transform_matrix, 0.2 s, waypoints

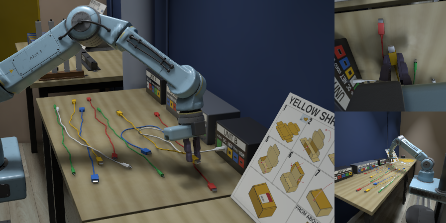R 614 -327 72, 4 -26 -96, -99 -14 0, 14. Base. Camera 126 -1444 608, 32 89 -32, 94 -34 0
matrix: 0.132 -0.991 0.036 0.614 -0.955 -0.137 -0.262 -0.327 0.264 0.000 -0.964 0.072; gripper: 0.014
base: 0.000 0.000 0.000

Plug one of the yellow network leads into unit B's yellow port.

matrix: 0.280 -0.957 0.076 0.622 -0.923 -0.290 -0.253 -0.320 0.264 0.000 -0.964 0.083; gripper: 0.008
